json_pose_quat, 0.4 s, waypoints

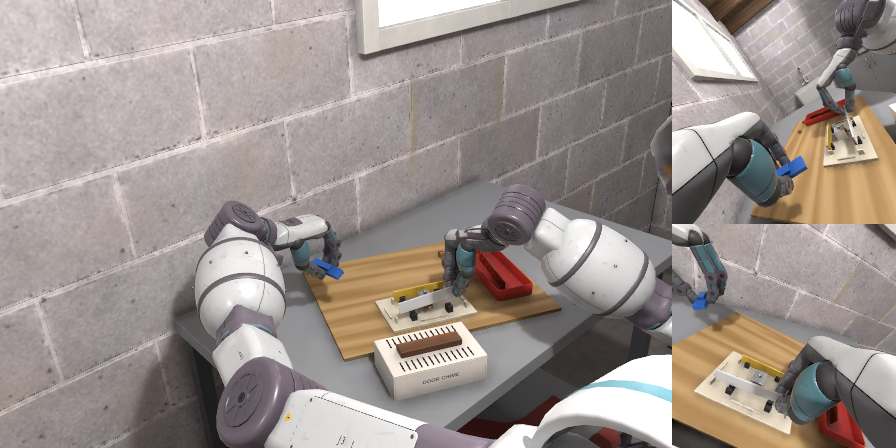R 786 -229 927, 10 14 -99, 95 -30 5, 0, tips 21 47 153, 29 64 154, 6 65 154. L 953 -17 972, 8 -39 -92, -19 90 -40, 15, tips 20 -40 152, 28 -76 154, 4 -76 154. Camera -62 527 1645, 78 -44 -45, -52 -85 -7
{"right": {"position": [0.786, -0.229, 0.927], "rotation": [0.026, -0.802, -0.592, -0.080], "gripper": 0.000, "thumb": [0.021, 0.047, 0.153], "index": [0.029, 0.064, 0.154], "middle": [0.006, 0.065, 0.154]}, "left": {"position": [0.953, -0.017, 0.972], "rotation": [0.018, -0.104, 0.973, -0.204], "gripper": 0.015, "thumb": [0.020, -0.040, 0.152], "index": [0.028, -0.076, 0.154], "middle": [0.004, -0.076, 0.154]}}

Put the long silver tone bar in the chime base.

{"right": {"position": [0.786, -0.228, 0.918], "rotation": [0.021, -0.805, -0.589, -0.070], "thumb": [0.022, 0.065, 0.146], "index": [0.029, 0.051, 0.148], "middle": [0.006, 0.059, 0.151]}, "left": {"position": [0.952, -0.017, 0.972], "gripper": 0.001, "thumb": [0.023, -0.076, 0.137], "index": [0.029, -0.048, 0.142], "middle": [0.005, -0.063, 0.149]}}
